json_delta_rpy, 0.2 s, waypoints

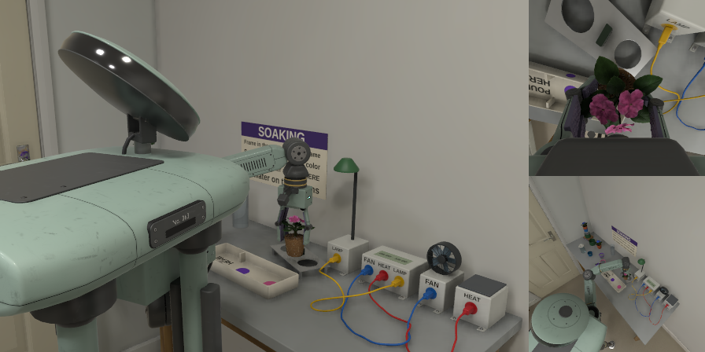R 722 -53 120, 1 0 -100, -8 -100 -1, 62. Base. Camera -497 -547 603, 88 42 -23, 44 -90 0

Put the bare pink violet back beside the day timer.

{"arm": {"position": {"x": -15.1, "y": -45.2, "z": 0.6}, "rotation": {"roll": -0.1, "pitch": -0.5, "yaw": -3.2}, "grip": 0.48}, "base": {"forward": 0.1, "left": -0.1, "turn_left": 0.0}}
